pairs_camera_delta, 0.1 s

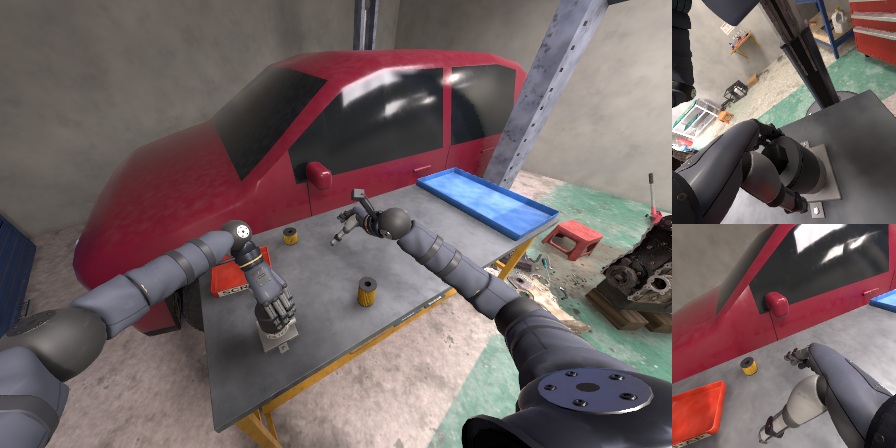R 6 16 686, -70 46 54, 20 -60 77, 96, tips 15 -12 123, 21 106 124, 4 106 125, -13 107 122, -28 104 102. L -177 232 598, 1 79 61, -72 -42 55, 92, tips 15 7 124, 21 -100 126, 4 -100 125, -13 -100 122, -27 -99 105. Base. Camera 656, 0 -79 -62

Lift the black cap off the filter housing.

R: position x=+0 y=+0 z=+0 thumb thumb_x=+0 thumb_y=+0 thumb_z=+0 | L: position x=-1 y=-1 z=+1 rotation rx=+0.0 ry=+14.2 rz=+11.9 grip=-1 index index_x=+0 index_y=+0 index_z=-1 ring ring_x=+0 ring_y=+1 ring_z=+0 little little_x=+0 little_y=-1 little_z=+0 | base forward=+0 left=+0 turn_left=+0.0
